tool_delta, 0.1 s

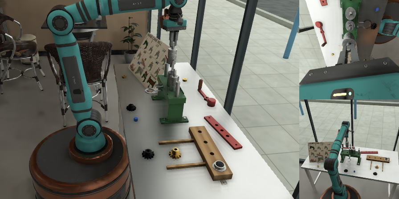R 142 438 1344, 1 100 0, -91 1 -42, 11. Base. Camera 810, 2 50 87, 100 -5 0

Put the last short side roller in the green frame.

R493500553499500499489
